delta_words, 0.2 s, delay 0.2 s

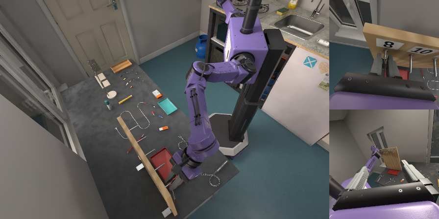R 134 407 1095, -32 7 -95, -93 15 32, 94. L -43 656 165, -54 76 -36, -56 0 83, 18. Camera 1874, -8 79 60, 99 10 0

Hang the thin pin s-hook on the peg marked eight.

R right 0 L away 1 open 17
